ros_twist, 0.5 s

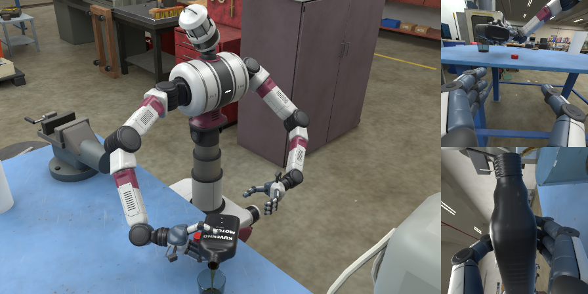R 619 -484 1024, 76 65 0, 6 -6 -100, 51, tips 0 -34 144, 23 34 146, 0 35 147, -23 35 147. L 480 -128 914, 0 -100 0, -100 0 0, 94, tips 0 57 145, 23 -55 147, 0 -55 147, -23 -55 147. Camera 1288 -1098 1902, -63 59 -51, 68 73 1

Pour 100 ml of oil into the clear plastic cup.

right_twist: {linear: {x: 0.001, y: -0.001, z: 0.002}, angular: {x: 0.02, y: 0.01, z: 0.00}}
right_gripper: {position: 0.036}
right_thumb: {thumb_x: 0.000, thumb_y: 0.000, thumb_z: 0.000}
right_index: {index_x: 0.000, index_y: 0.000, index_z: 0.000}
right_middle: {middle_x: 0.000, middle_y: 0.000, middle_z: 0.000}
right_ring: {ring_x: 0.000, ring_y: 0.000, ring_z: 0.000}
left_twist: {linear: {x: 0.000, y: 0.000, z: 0.000}, angular: {x: 0.00, y: 0.00, z: 0.00}}
left_gripper: {position: 0.095}
left_thumb: {thumb_x: 0.000, thumb_y: 0.000, thumb_z: 0.000}
left_index: {index_x: 0.000, index_y: 0.000, index_z: 0.000}
left_middle: {middle_x: 0.000, middle_y: 0.000, middle_z: 0.000}
left_ring: {ring_x: 0.000, ring_y: 0.000, ring_z: 0.000}
